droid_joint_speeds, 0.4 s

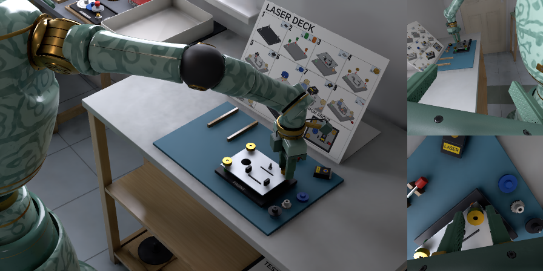R joints 44 100 -82 70 135 -60 -146, 227 -721 59, -1 0 -100, -84 -54 0, 33. L joints 48 36 -42 104 -82 89 -116, 392 42 256, -40 -89 -22, -80 45 -39, 110. Torso joints 297. Base. Camera -965 -903 1195, 72 24 -65, 32 -95 0

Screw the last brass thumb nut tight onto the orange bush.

[-0.27, 0.02, 0.19, 0.03, 0.06, 0.08, 2.18, 1.00, 0.00, 0.00, 0.00, 0.00, 0.00, 0.00, 0.00, 0.00, 0.000, 0.000, 0.000, 0.000]
